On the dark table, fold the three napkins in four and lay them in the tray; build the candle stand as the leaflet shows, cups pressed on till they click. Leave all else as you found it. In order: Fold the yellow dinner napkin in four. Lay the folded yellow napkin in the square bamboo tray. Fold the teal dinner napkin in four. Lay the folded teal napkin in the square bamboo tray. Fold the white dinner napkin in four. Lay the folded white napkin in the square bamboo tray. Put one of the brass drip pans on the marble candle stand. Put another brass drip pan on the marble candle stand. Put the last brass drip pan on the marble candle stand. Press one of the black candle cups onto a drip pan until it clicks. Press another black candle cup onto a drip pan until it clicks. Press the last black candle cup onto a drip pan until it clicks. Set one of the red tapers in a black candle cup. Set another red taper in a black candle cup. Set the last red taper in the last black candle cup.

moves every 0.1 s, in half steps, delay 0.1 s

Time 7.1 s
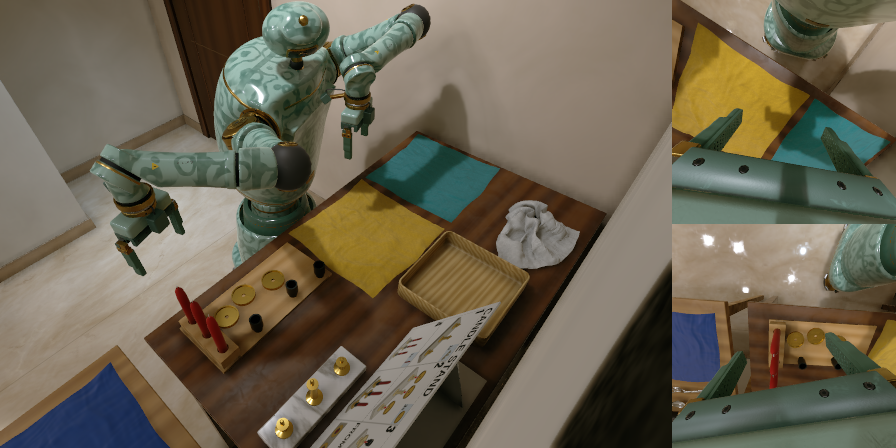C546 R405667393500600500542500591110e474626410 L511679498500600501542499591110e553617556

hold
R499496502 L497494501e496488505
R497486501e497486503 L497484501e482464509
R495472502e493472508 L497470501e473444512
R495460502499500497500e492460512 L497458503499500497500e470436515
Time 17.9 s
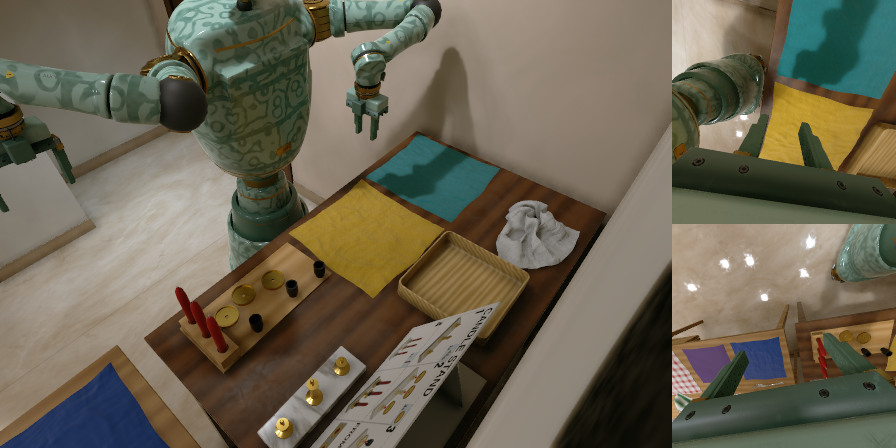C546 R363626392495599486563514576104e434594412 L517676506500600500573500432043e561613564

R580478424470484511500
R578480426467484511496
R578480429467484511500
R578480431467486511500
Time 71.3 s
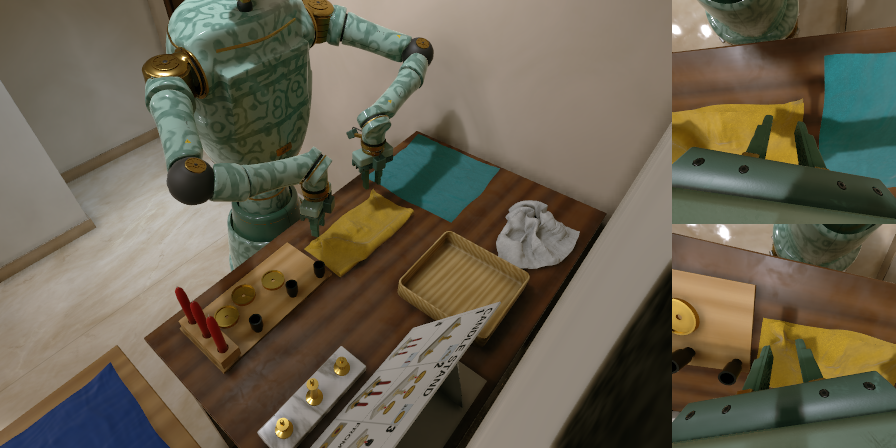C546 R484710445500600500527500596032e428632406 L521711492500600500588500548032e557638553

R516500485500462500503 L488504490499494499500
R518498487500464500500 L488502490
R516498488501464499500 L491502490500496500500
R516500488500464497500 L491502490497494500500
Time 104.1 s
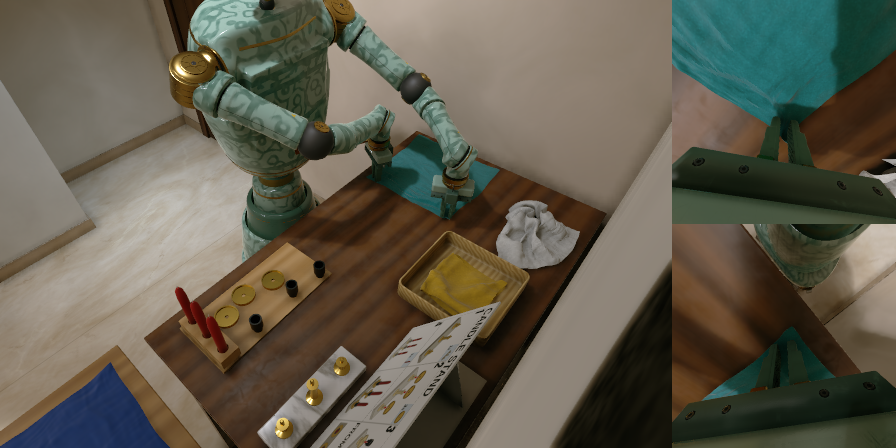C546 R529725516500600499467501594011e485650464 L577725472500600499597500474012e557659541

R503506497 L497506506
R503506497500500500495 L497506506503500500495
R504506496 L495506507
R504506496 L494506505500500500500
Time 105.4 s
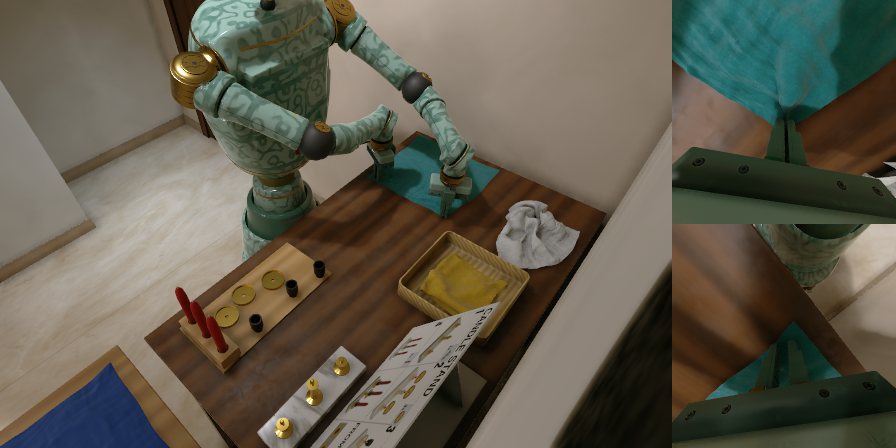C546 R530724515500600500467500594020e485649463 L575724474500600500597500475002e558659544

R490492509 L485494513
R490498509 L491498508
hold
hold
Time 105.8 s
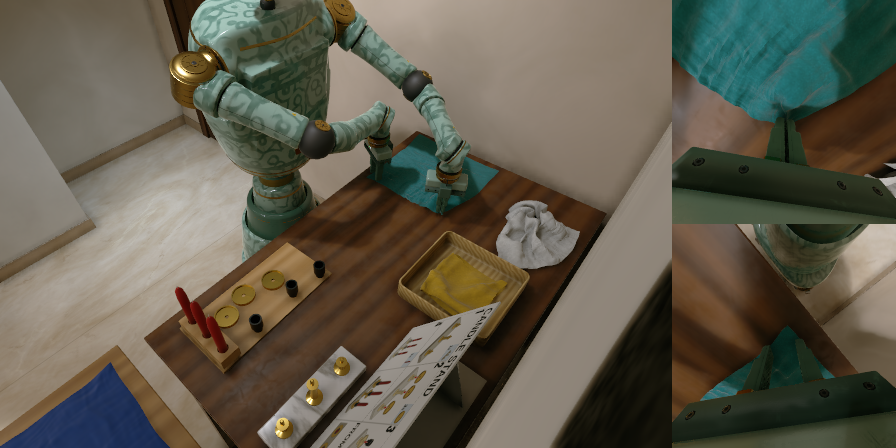C546 R528723517500600500467500594032e485648463 L573723476500600500597500475002e559660547

hold
hold
R503500500
R508504500
R508510500
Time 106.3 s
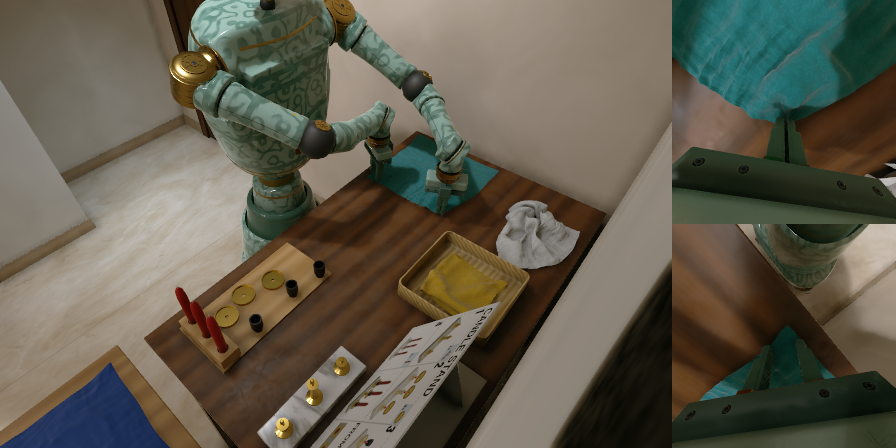C546 R529723517500600500467500594032e485648463 L573723476500600500597500475002e559660547

R506514500
R501512501
R499510501
R499506501
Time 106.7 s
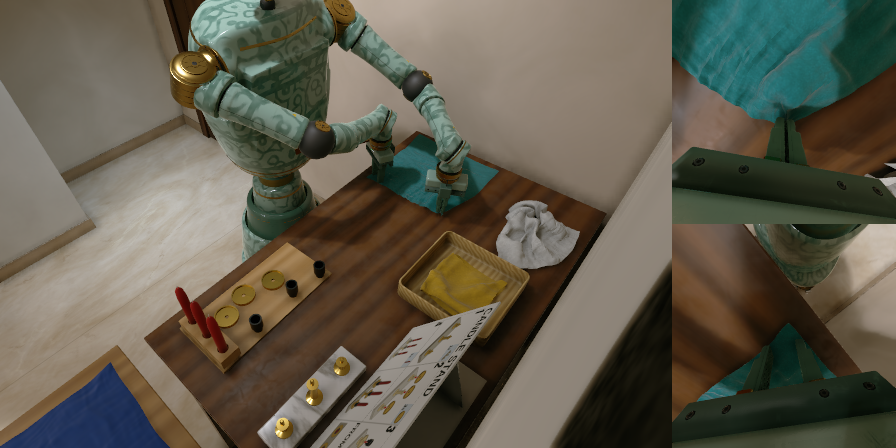C546 R530725517500600499467500594032e485650465 L573723476500600500597500475002e559660547

R499506501500500500497
R499506501501500501504
hold
hold
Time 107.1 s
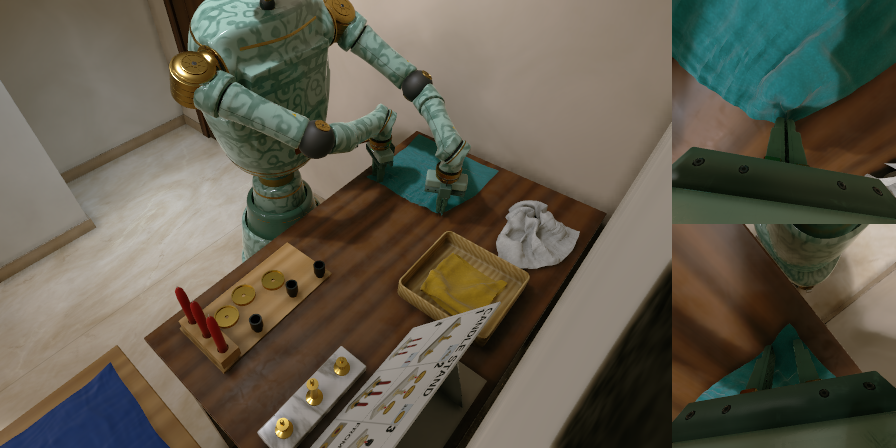C546 R530725517500600499467501594027e485650465 L573723476500600500597500475002e559660547

hold
R499506501503500500497
hold
hold
hold
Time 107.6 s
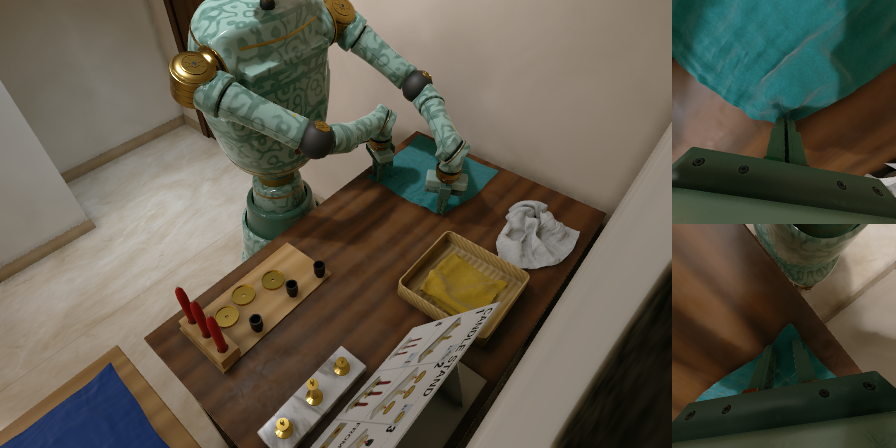C546 R530725517500600500467501594024e485650465 L572723476500600500597500475002e559660547

R499506501501500501495
hold
hold
hold
R499506501501500501496
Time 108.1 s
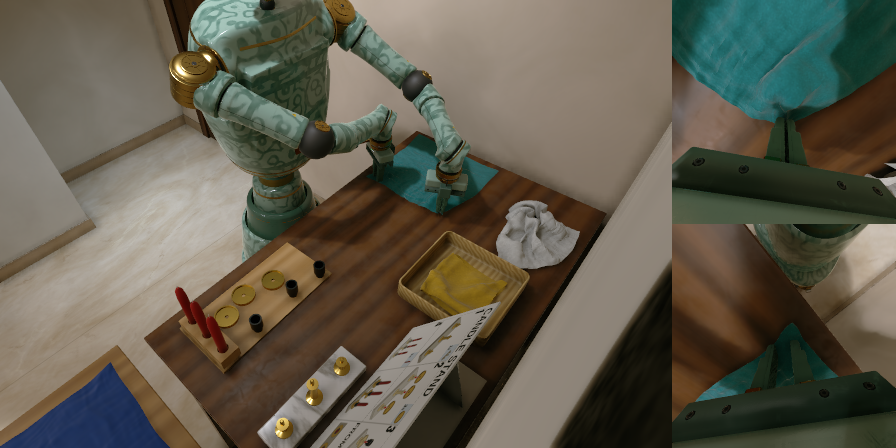C546 R530725517500600499467501594019e485650465 L573723476500600500597500475002e559660547

hold
hold
hold
R497506503500500500496
hold
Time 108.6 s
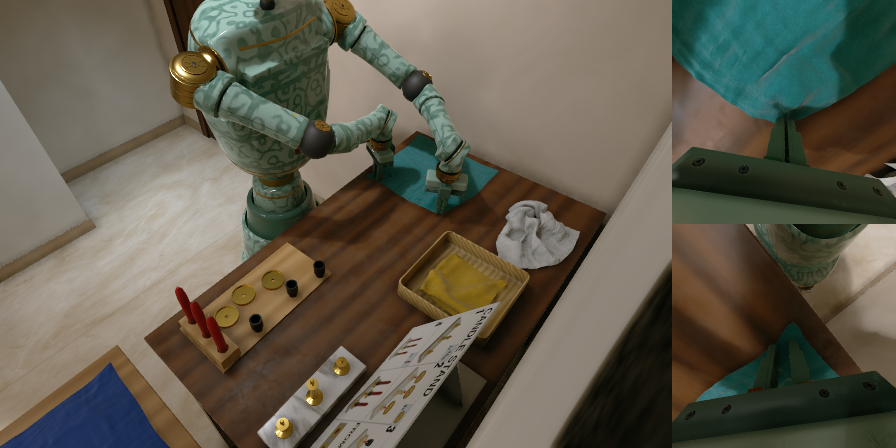C546 R530725517500600499467501594011e485650465 L573723476500600500597500475002e559660547

hold
hold
R497506500503500500497
hold
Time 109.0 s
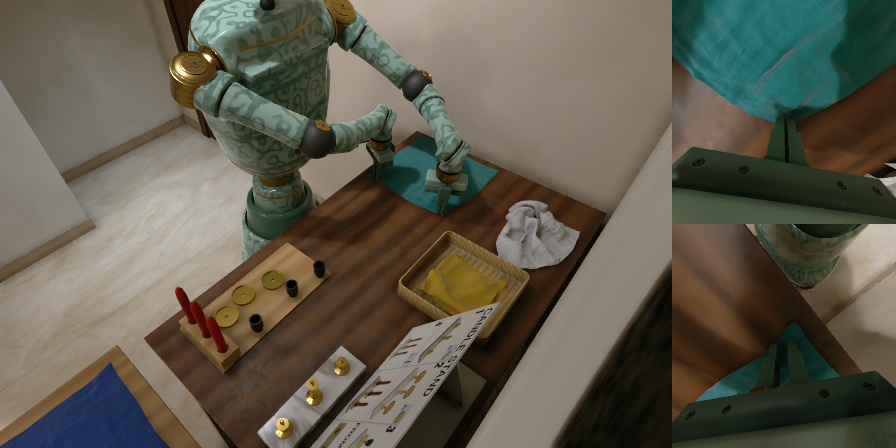C546 R530725517501600499467501594008e485650465 L573723476500600500597500475002e559660547

hold
hold
R499506501501502501495
hold
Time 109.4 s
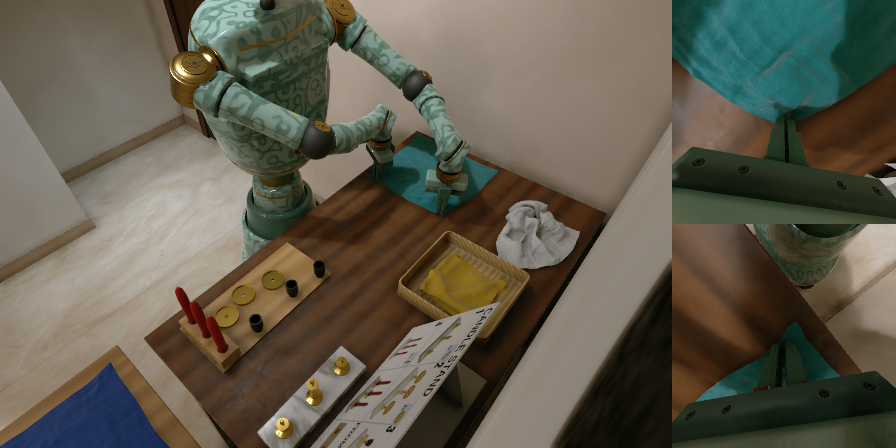C546 R530725517501600500467500594000e485650465 L573723476500600500597500475002e559660547

hold
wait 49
R497496500
R497488500500500500536
R498484504
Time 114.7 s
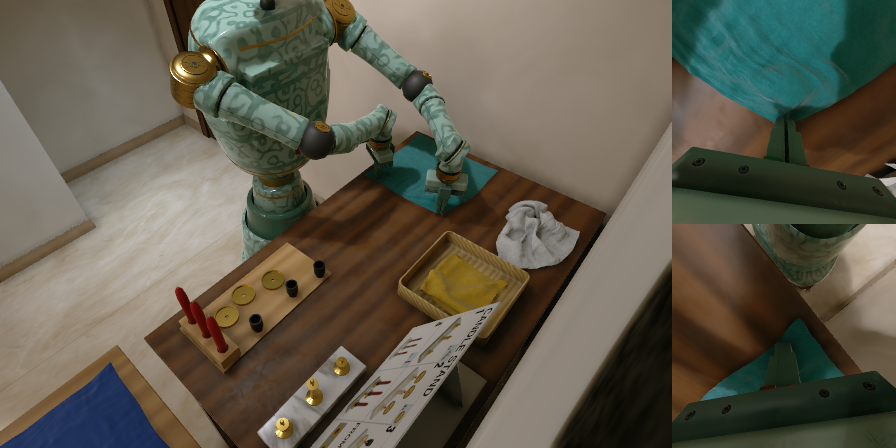C546 R530725517500600500468500595000e485650464 L573723476500600500597500475002e559660547

R495488507497498500500
R497492506 L499498501
hold
hold
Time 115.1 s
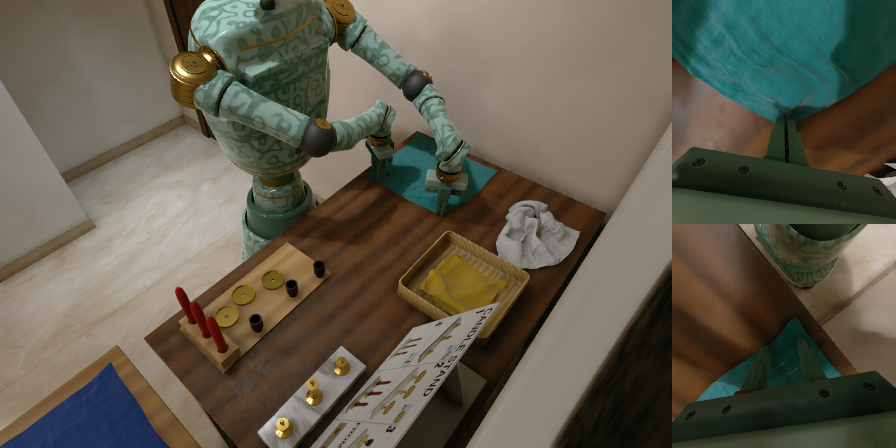C546 R530723518501600499467501594036e485648465 L573723476500600500597500475002e559660547

hold
R498502504 L497500503
R497506508 L494500505
R497510508 L490500512
R497514506 L487498515
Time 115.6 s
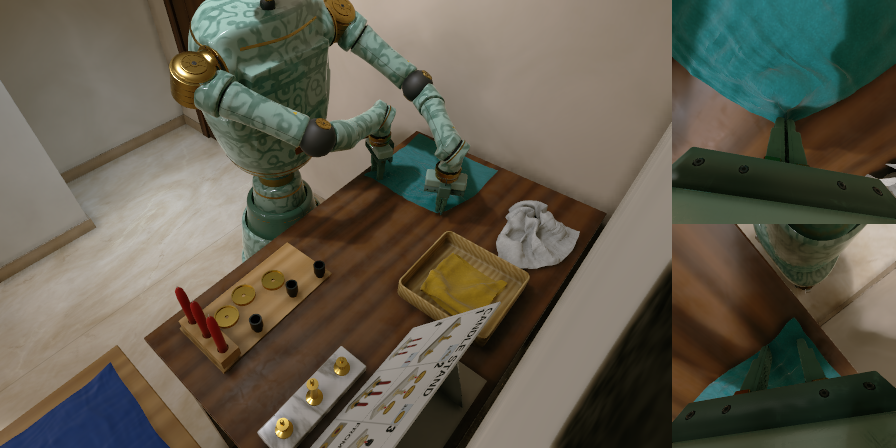C546 R530723519500600499467501594036e485649465 L572723476500600500597500475002e559660548

R497514503 L490498512
R499510501e493516504 L491500508
R499508501
hold
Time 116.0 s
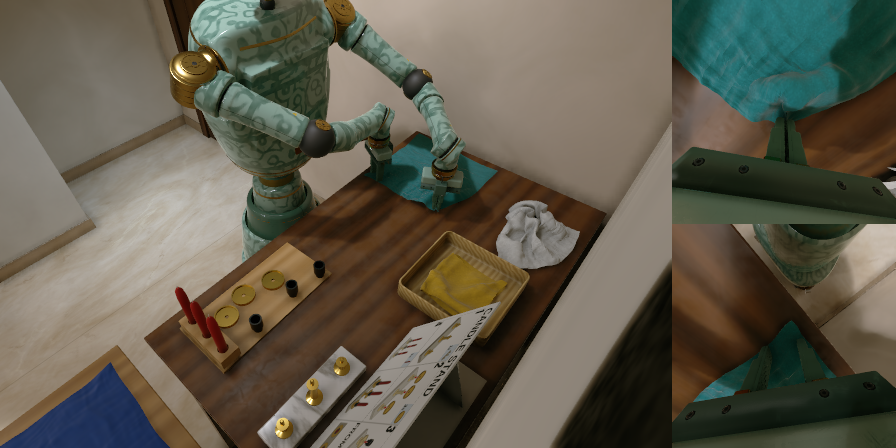C546 R529725519501600499467502594036e485651467 L570723479500600500597500475002e559660551

hold
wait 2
L503500500
hold
hold
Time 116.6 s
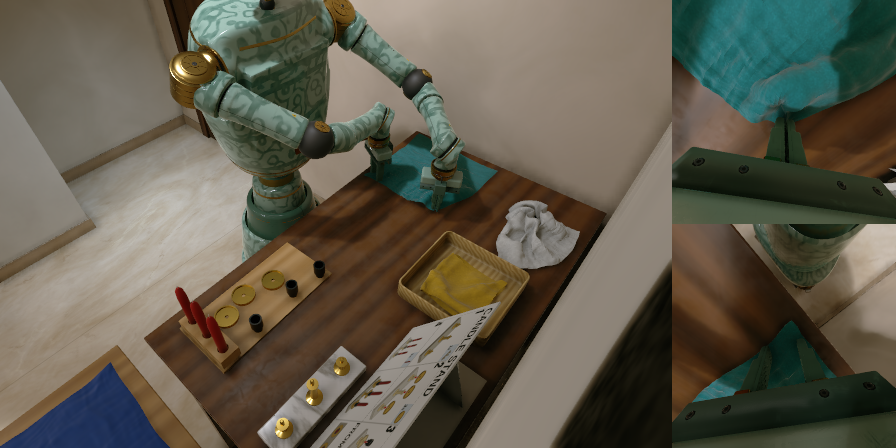C546 R529725519501600498467502594036e484651467 L570723479500600500597500475002e559660551

hold
R499508501501502501495
hold
hold
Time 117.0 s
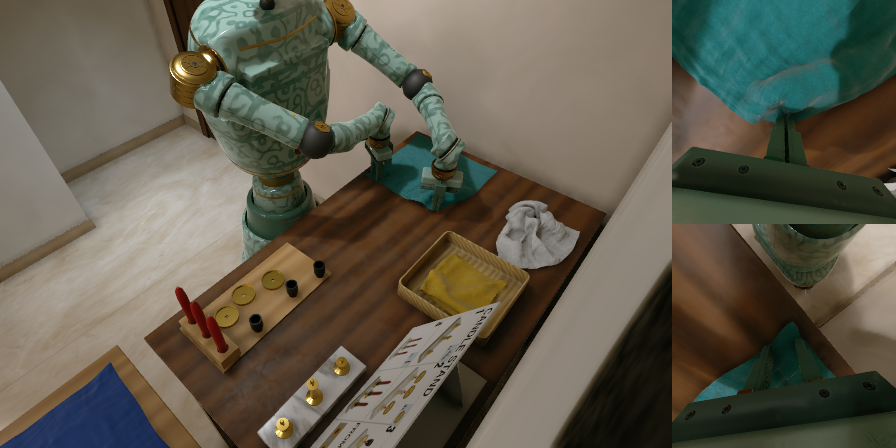C546 R529725519501600498467502595031e484651467 L570723479500600500597500475002e559660551

hold
R497508500500500500496
hold
hold
hold
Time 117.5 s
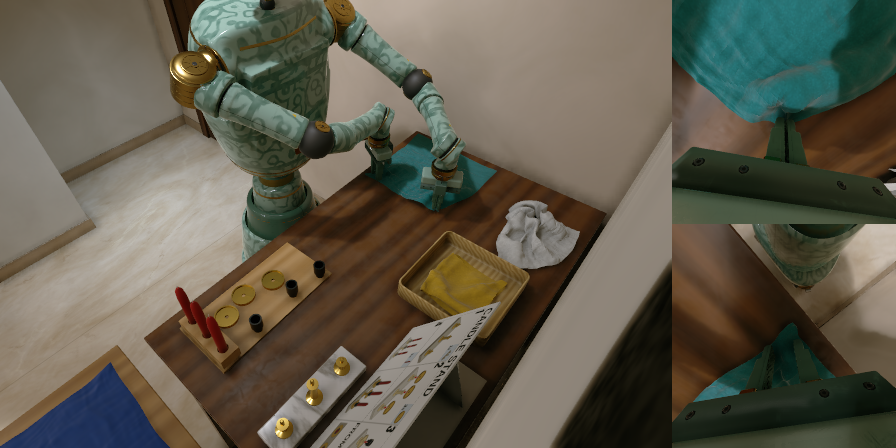C546 R529725519501600498468502595027e485651467 L570723479500600500597500475002e559660551

R497508500501500501496
hold
hold
hold
R499508499500500500495
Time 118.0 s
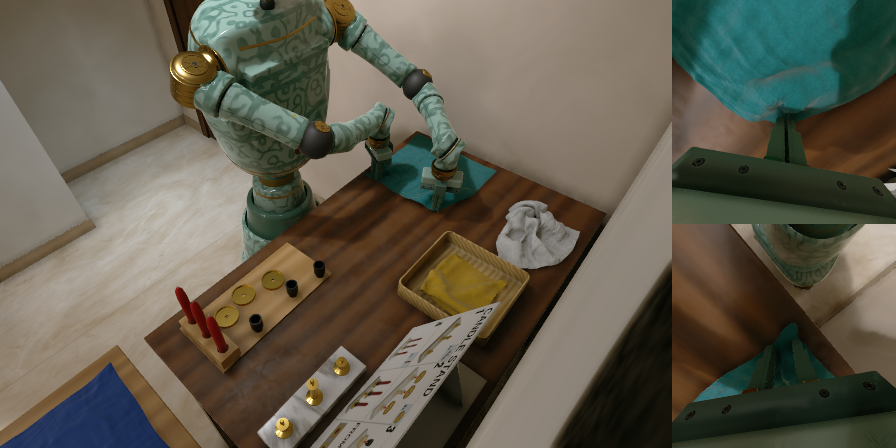C546 R529725519501600499468502595024e484651467 L570723479500600500597500475002e559660551

hold
hold
hold
R497508500501500501496
hold
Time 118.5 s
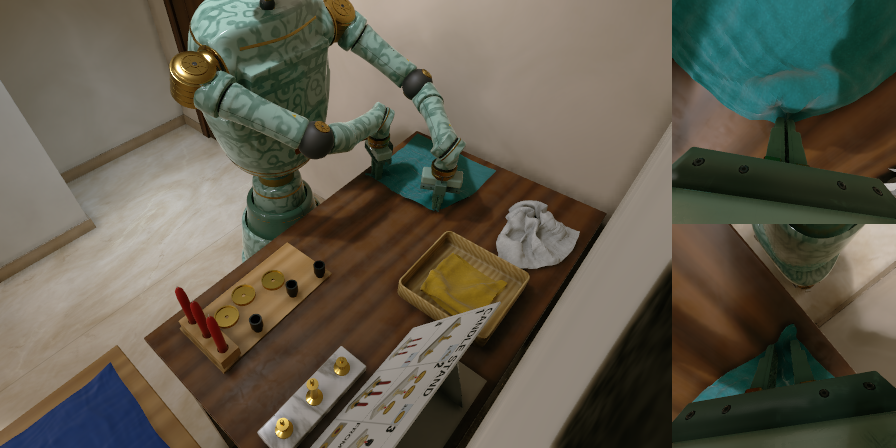C546 R529725519501600499467502595019e484651466 L570723479500600500597500475002e559660551

hold
hold
R497508500500500500495
hold
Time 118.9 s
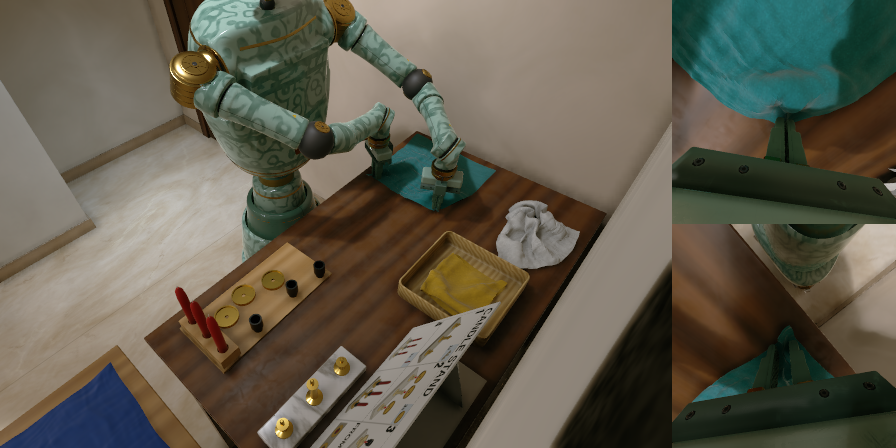C546 R529725519501600499467501595011e484651466 L570723479500600500597500475002e559660551

hold
hold
R499508499500500503497
hold
R499508499500500500500
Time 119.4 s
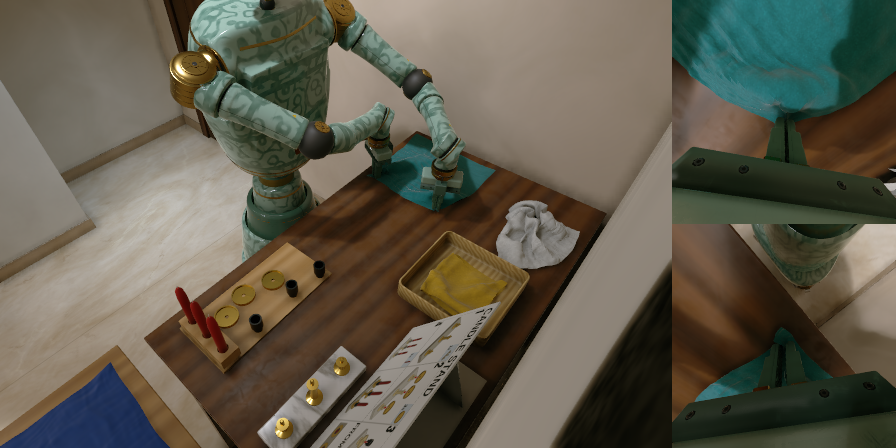C546 R529725519500600499467501595007e484651467 L570723479500600500597500475002e559660551

hold
R499508499500500500495
hold
hold
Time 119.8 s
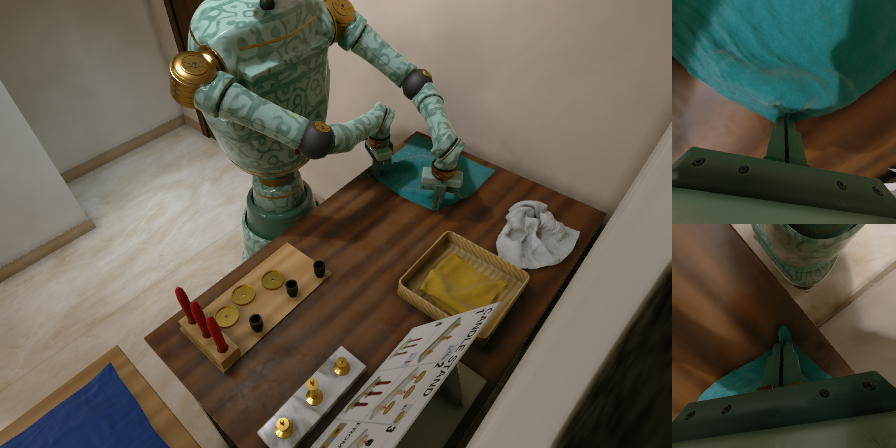C546 R529725520501600499467501594002e484651467 L570723479500600500597500475002e559660551

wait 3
R493500493 L496494493
R488490484 L491484484
R483472472 L484472468
R476456465 L478462458
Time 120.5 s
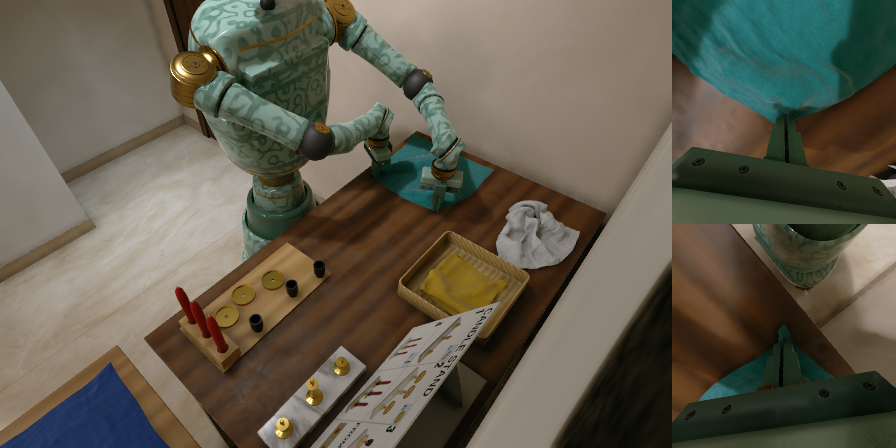C546 R528725518501600499467501594002e484651464 L569722478500600500597500475002e559660549

R471448459 L474454454
R471446459 L474452454
R471444459499498501500 L474448456500502500500
R472442461499496501500 L475444461500504500500
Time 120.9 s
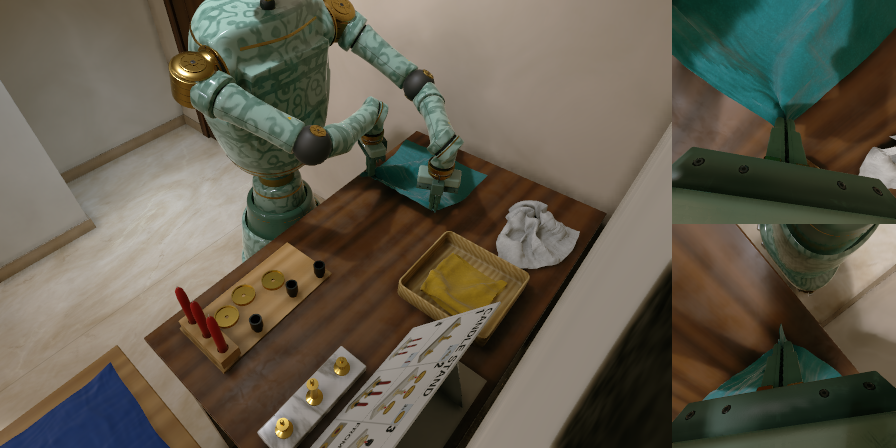C546 R523714510501600499467501595002e483644451 L564713468500600500597500475002e558656540

R472440463501494501500 L476442462500506500500
R473438465501494501500 L475442463500506500500
R475436466501494501500 L476440465500506500500
R475436466499494501500 L477438466500506500500
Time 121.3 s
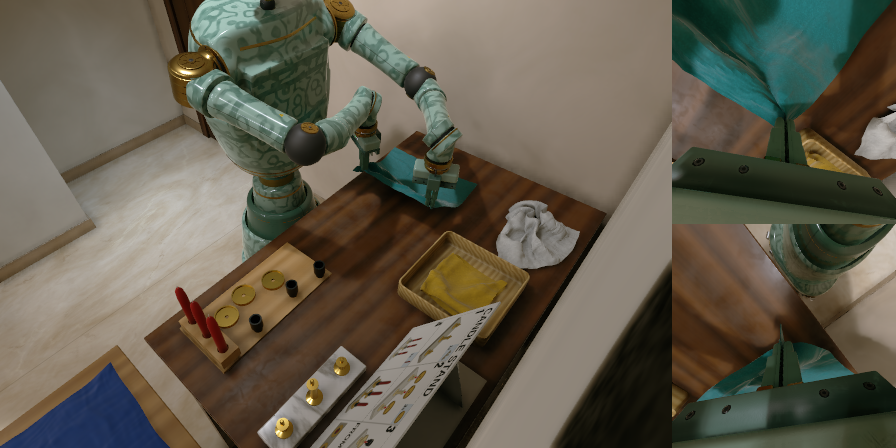C546 R517701501501600499464501593002e480635440 L559700460500600500596500471002e558649532

R476438468499494501500 L477438469500506500500
R476436468501494501500 L477436469500506500500
R476436468501494501500 L477434469499506501500
R476436468500494500500 L477434469499506501500
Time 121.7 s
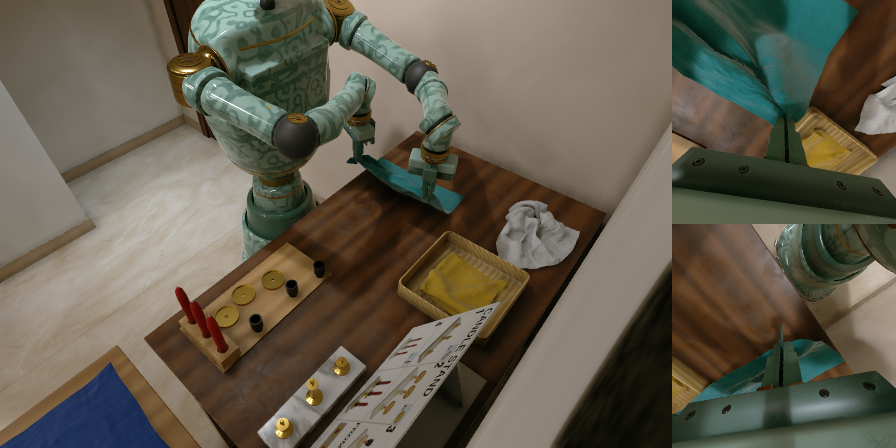C546 R512688494501600500460501592002e476624431 L554687453500600500594500467002e556641524

R476436471499494501500e475458469 L476436471500506500500
R473436470500494503500 L476436471500506500500
R473436470501494501500 L474438472500506500500
R473436470500494500500 L473438470
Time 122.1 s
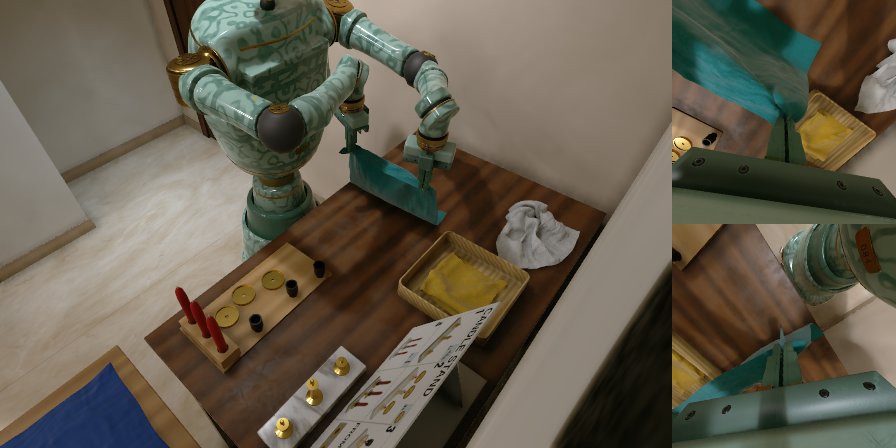C546 R506674487500600500456500590002e470614424 L549673446500600500593500463002e553631517

R472438472 L472438472499504499500
R472438472499496501500 L472438472499504499500
R470436470 L473438470500504500500
R472438469501496501500 L473438470500504500500
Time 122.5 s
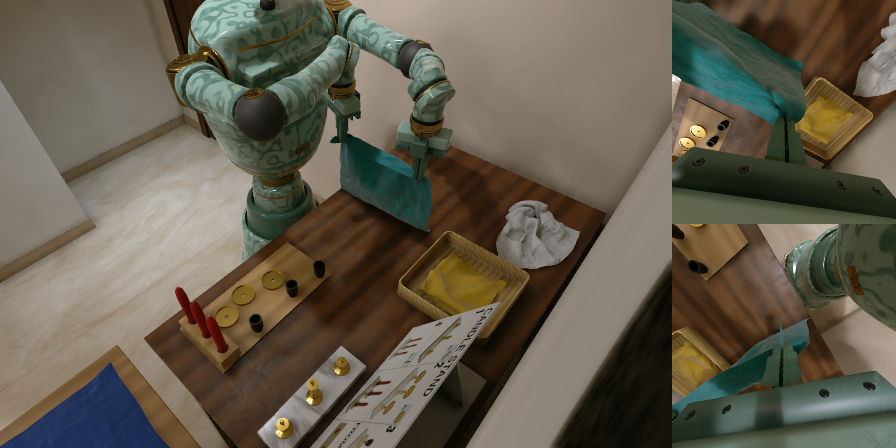C546 R500660481501600500453500588002e462603419 L543659440500600500592500460002e548621510

R472440472501496501500 L473440473
R474444475499496501500e462472486 L474446475499504499500
R481458482e473480492 L481458482
R488474490500498500500 L488472490
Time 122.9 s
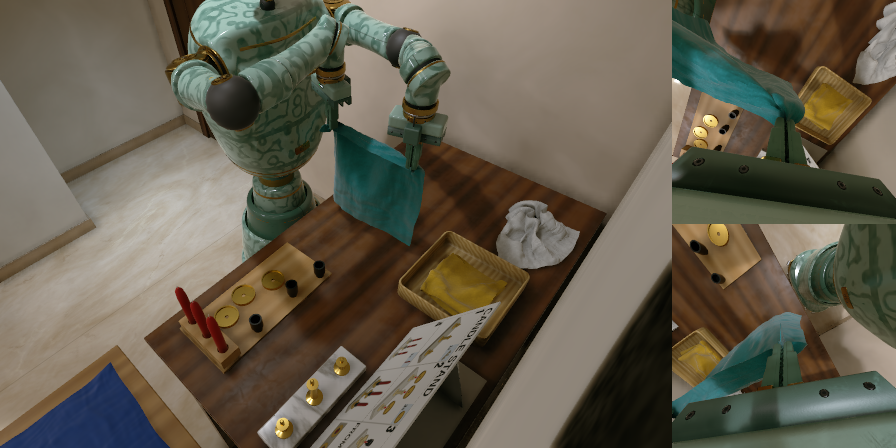C546 R494647474500600500451500587002e453595415 L537647433500600500591500458002e539611503

R495488494 L496488496
R499496499
hold
hold
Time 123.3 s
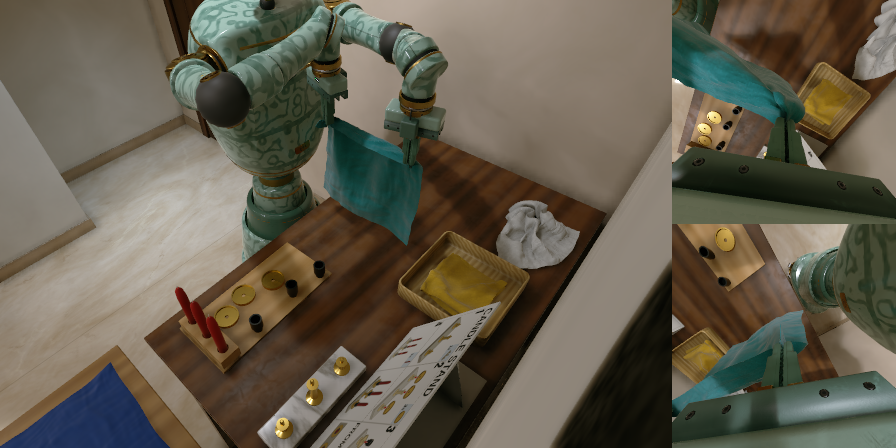C546 R493643472500600500450500587002e450593414 L536643432500600500590500457002e535608502

hold
hold
R500500503
hold
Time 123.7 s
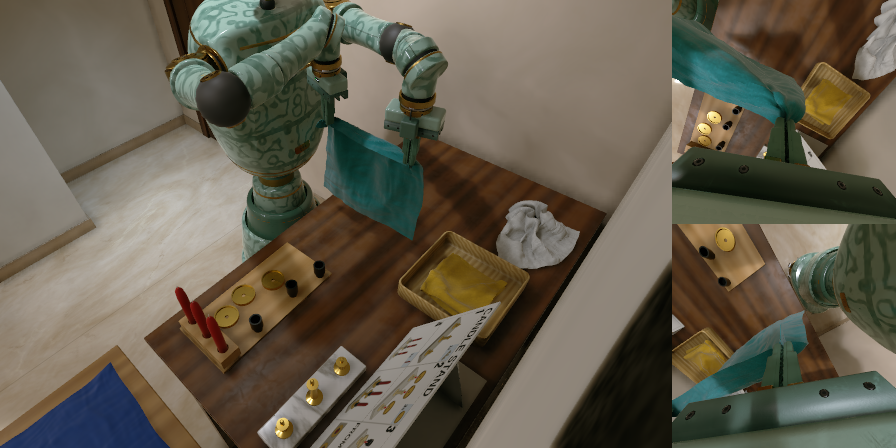C546 R493643473500600500450500587002e450593414 L536643432500600500590500457002e535608502

hold
hold
hold
hold
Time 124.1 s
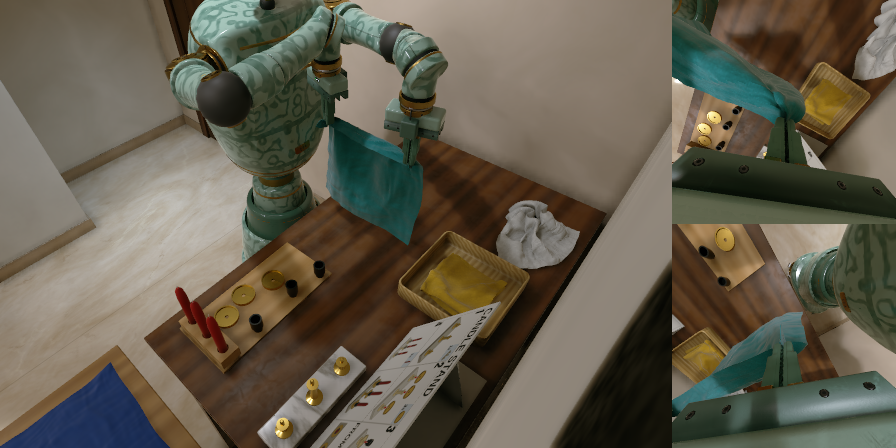C546 R493643473500600500450500587002e450593414 L536643432500600500590500457002e535608502

hold
hold
hold
hold
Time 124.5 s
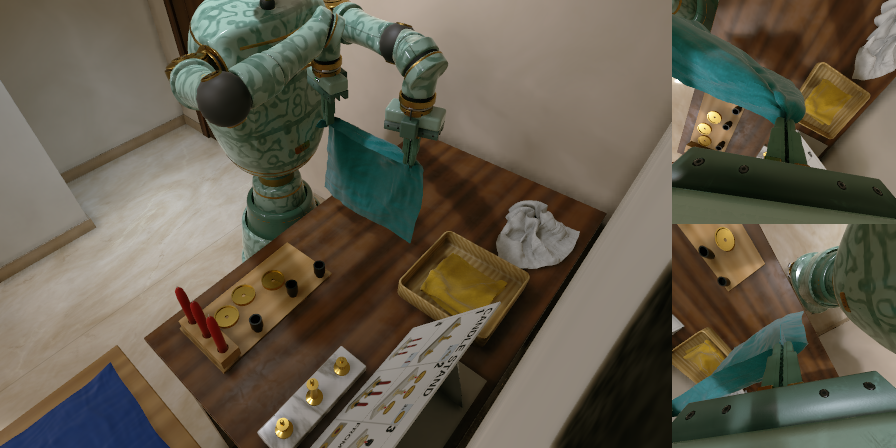C546 R493643473500600500450500587002e450593414 L536643432500600500590500457002e535608502

hold
hold
hold
R499500501 L500500500
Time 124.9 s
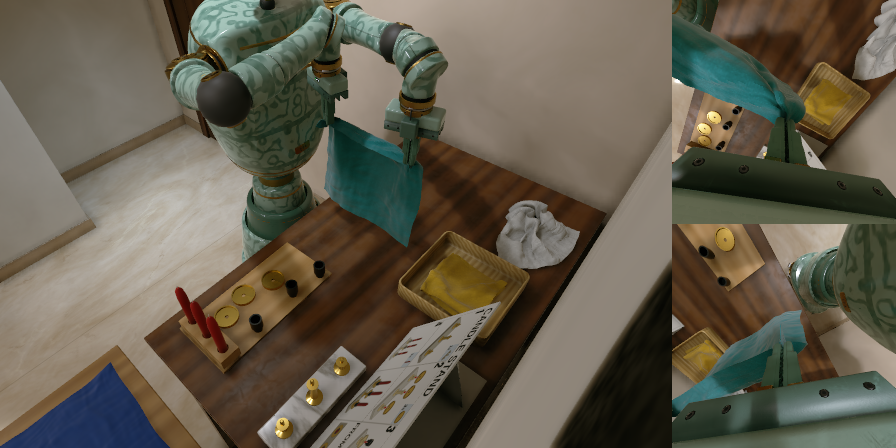C546 R493643473500600500450500587002e450593414 L536643432500600500590500457002e535608502

R500506503 L501506501
R503516506 L501516504
R507528510 L508528509
R512536516 L513536515
